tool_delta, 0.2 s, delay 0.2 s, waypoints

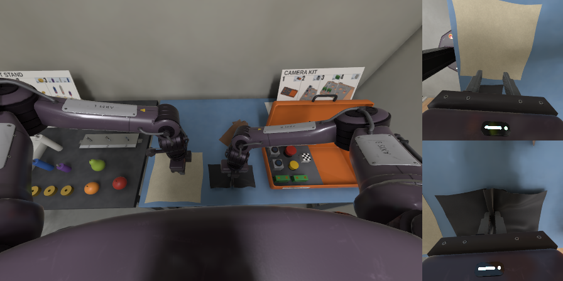R 98 711 244, 0 100 0, 100 0 0, 11. L -118 602 242, -1 100 1, 0 -1 100, 47. Base. Head -3 58. Camera 725, 0 85 52, 100 0 0

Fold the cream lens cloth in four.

R500501502499500501495 L499500500500499500500 B500500500 E501495
